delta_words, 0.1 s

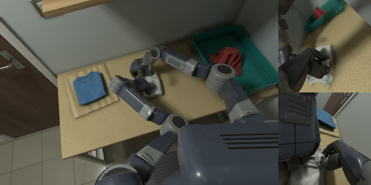R -77 844 549, 0 100 0, -99 0 13, 17, tips 15 31 124, 21 63 125, 4 63 125, -12 63 122, -27 65 110. L -51 843 430, 0 100 0, -80 0 -60, 19, tips 15 -31 124, 20 -64 125, 4 -65 125, -13 -63 121, -28 -66 109. Base. Camera 1687, -8 88 46, 100 9 0

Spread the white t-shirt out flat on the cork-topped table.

R left 2 up 1 near 1 open 7t500495500i500504500m500504500r500504500l500505500 L left 2 near 1 open 9t500505500i501494500m500494500r500496500l500496500 B500500500
